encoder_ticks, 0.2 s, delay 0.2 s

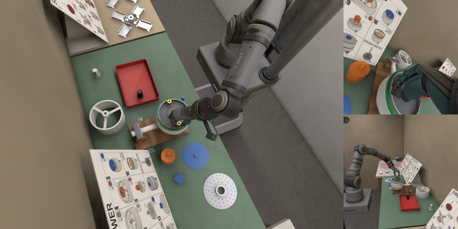R joints -64 21 -20 100 -35 60 99, 428 252 145, 0 0 -100, 82 -58 0, 7, tips 16 29 104, 20 49 105, 5 48 105. Torso joints 499. Base. Camera 575 450 804, -19 -33 -92, -93 37 5
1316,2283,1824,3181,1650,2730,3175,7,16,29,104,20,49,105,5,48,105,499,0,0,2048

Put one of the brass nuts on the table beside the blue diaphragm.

1317,2282,1825,3179,1652,2732,3172,0,16,40,101,19,44,104,5,44,103,499,0,0,2048
